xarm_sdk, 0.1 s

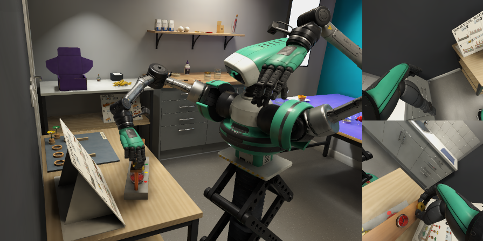R 513 -133 144, 0 0 -100, 5 100 0, 19, tips 18 30 124, 23 64 126, 6 63 125, -10 43 56, -22 42 51. L 371 304 485, 0 0 -100, -100 0 0, 96, tips 15 12 123, 21 -106 124, 4 -106 125, -13 -107 122, -28 -104 102. Base. Camera 1003 724 656, -60 -74 -32, -79 61 5
right.set_servo_cartesian([512.7, -132.7, 144.4, -179.8, 0.1, 177.2])
right.set_gripper_position(165)
right.move_thumb(17.9, 30.0, 123.9)
right.move_index(23.3, 63.8, 125.5)
right.move_middle(6.2, 63.3, 124.7)
right.move_ring(-10.5, 43.1, 56.2)
right.move_little(-21.9, 41.6, 50.8)
left.set_servo_cartesian([370.9, 304.0, 485.2, -180.0, -0.1, -90.0])
left.set_gripper_position(850)
left.move_thumb(15.0, 12.0, 123.1)
left.move_index(21.1, -105.7, 124.2)
left.move_middle(4.0, -106.2, 125.3)
left.move_ring(-12.6, -106.9, 121.5)
left.move_little(-28.2, -104.4, 102.2)
base.move(0.0, 0.0, 0.0)

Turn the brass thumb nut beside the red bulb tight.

right.set_servo_cartesian([511.5, -133.1, 144.0, -179.8, 0.1, 183.7])
right.set_gripper_position(176)
right.move_thumb(16.9, 29.0, 123.9)
right.move_index(23.1, 64.2, 125.5)
right.move_middle(6.2, 64.0, 124.6)
right.move_ring(-10.7, 43.3, 56.0)
right.move_little(-21.2, 40.7, 51.6)
left.set_servo_cartesian([369.9, 303.9, 485.4, -179.9, -0.1, -90.0])
